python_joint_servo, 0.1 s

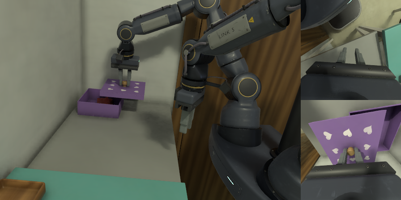R joints 8 26 -7 84 -29 67 98, 486 -402 129, -3 -17 -98, 98 -19 0, 22. L joints -42 28 5 111 -19 58 23, 314 -23 123, 0 0 -100, 60 80 0, 26. Torso joints 426. Base. Camera 528 574 445, -15 -92 -37, -99 13 10
right.servo_j([0.139, 0.459, -0.123, 1.457, -0.505, 1.174, 1.708])
right.gripper.move(0.022)
left.servo_j([-0.732, 0.489, 0.092, 1.937, -0.337, 1.006, 0.400])
left.gripper.move(0.026)
torso.move(0.426)
base.move(0.000, 0.000, 0.000)

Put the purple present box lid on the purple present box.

right.servo_j([0.133, 0.583, -0.118, 1.266, -0.482, 1.239, 1.685])
right.gripper.move(0.000)
